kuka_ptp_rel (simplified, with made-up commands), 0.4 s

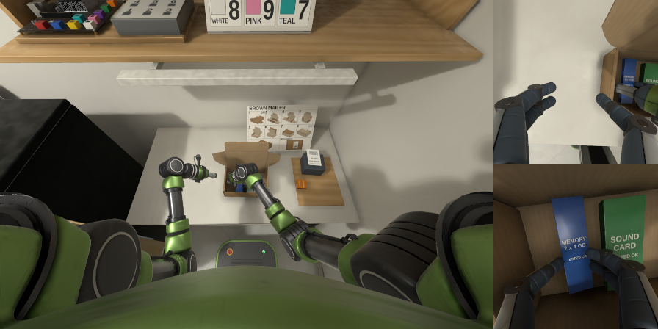R joints -30 7 80 29 -63 113, 482 47 29, 13 -8 -99, -7 -99 7, 33, tips 0 -25 145, 12 23 146, -12 27 146. L joints 11 -7 116 43 -98 82, 468 214 161, 31 0 -95, -2 -100 0, 59, tips 0 39 145, 12 -37 146, -12 -37 146. Torso joints 735. Base. Head 0 60. Camera 99 1 924, 50 0 -87, 0 -100 0

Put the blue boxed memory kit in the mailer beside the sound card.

R: PTP_REL {A1 0.02, A2 0.24, A3 -0.75, A4 0.15, A5 0.37, A6 -0.25}
R: GRIP(16.6)
R: SET_index({index_x 0.0, index_y -2.3, index_z -0.4})
R: SET_middle({middle_x 0.0, middle_y -0.7, middle_z -1.0})
L: PTP_REL {A1 -0.03, A2 0.21, A3 -0.23, A4 -0.01, A5 -0.02, A6 0.05}
